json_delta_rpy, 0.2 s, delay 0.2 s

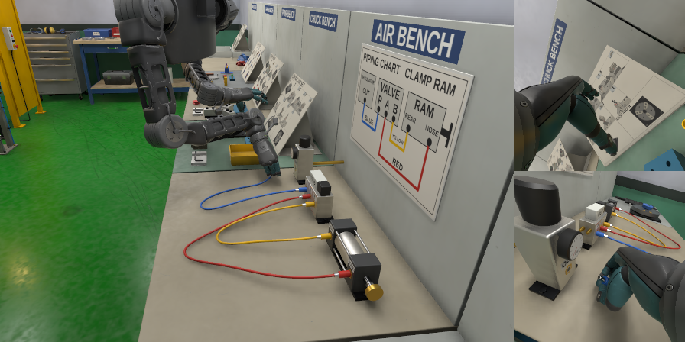R 373 -14 870, 31 19 -93, 49 -87 -1, 0, tips 12 41 106, 20 45 107, 6 46 61, -11 44 56. L 171 260 1023, 25 65 -71, -75 -34 -57, 96, tips 15 12 123, 21 -106 124, 4 -106 125, -13 -107 122. Base. Camera 710 -1111 1445, -32 84 -44, 93 36 1

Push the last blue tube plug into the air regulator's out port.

{"right": {"position": {"x": -3.2, "y": -1.4, "z": -4.5}, "grip": 0.01, "thumb": {"thumb_x": 0.0, "thumb_y": 0.4, "thumb_z": -1.0}, "index": {"index_x": 0.0, "index_y": -0.5, "index_z": -1.0}}}
